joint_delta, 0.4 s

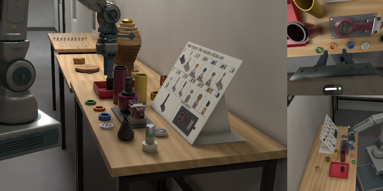R joints -6 0 -19 127 0 53 8, 391 -76 150, 0 0 -100, -36 -93 0, 48. Torso joints 424. Base. Camera -388 -1275 471, 60 75 -27, 79 -62 3

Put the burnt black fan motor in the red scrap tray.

R548571467381531554409500 B500500500
